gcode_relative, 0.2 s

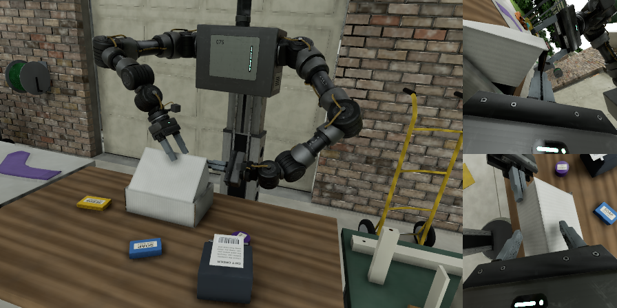R 523 -18 187, 1 57 -82, 99 8 7, 76. L 485 74 156, 9 -100 0, -69 -6 73, 2. Base. Camera 1299 457 531, -88 -33 -35, -37 93 7

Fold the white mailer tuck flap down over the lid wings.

T1 G91 G1 X-0.3 Y7.3 Z-6.5 A0.3 B-0.6 C-0.2 S74.4
T2 G91 G1 X-0.4 Y-0.7 Z0.0 A-0.1 B-0.2 C-0.1 S0.1
